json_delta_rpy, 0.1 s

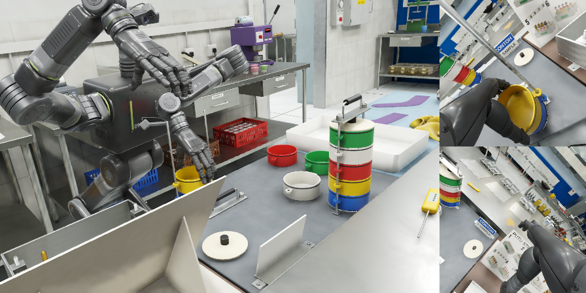R 550 -324 398, 0 0 -100, 100 0 0, 96, tips 15 -36 106, 21 130 107, 4 130 108, -13 130 105, -31 124 85. L 412 -112 97, -1 2 -100, -98 17 2, 96, tips 16 15 122, 21 -108 123, 4 -107 125, -13 -103 122, -28 -101 104. Base. Camera 1108 -821 542, -59 73 -34, 79 61 -9

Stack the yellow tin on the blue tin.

{"left": {"grip": 0.97, "thumb": {"thumb_x": -0.2, "thumb_y": 8.1, "thumb_z": -1.0}, "index": {"index_x": 0.4, "index_y": -6.6, "index_z": -1.8}, "middle": {"middle_x": -0.7, "middle_y": -4.8, "middle_z": -0.5}, "ring": {"ring_x": -0.2, "ring_y": -1.5, "ring_z": 0.0}}}
